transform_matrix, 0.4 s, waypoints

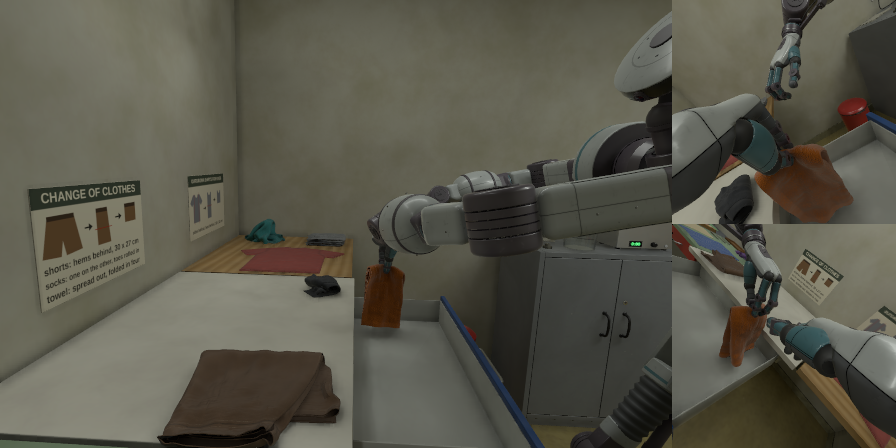R 583 -546 964, 16 10 -98, 86 47 19, 0, tips 89 110 105, 33 104 137, 7 106 139. L 670 -354 952, 1 -34 -94, 0 94 -34, 1, tips 22 -42 154, 31 -64 155, 6 -64 155. Base. Camera 769 880 1291, 6 -98 -16, -100 -6 2
right matrix: -0.480 0.862 0.163 0.583 0.877 0.470 0.097 -0.546 0.007 0.189 -0.982 0.964; gripper: 0.000; thumb: 0.089 0.110 0.105; index: 0.033 0.104 0.137; middle: 0.007 0.106 0.139
left matrix: -1.000 0.005 0.005 0.670 0.003 0.940 -0.342 -0.354 -0.006 -0.342 -0.940 0.952; gripper: 0.001; thumb: 0.022 -0.042 0.154; index: 0.031 -0.064 0.155; middle: 0.006 -0.064 0.155
base: 0.000 0.000 0.000

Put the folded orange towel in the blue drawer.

right gripper: 0.119; thumb: 0.027 -0.012 0.153; index: 0.030 0.129 0.154; middle: 0.006 0.129 0.154
left matrix: -1.000 0.006 0.005 0.670 0.004 0.940 -0.342 -0.354 -0.007 -0.342 -0.940 0.953; gripper: 0.000; thumb: 0.026 -0.082 0.137; index: 0.028 -0.037 0.143; middle: 0.007 -0.052 0.148
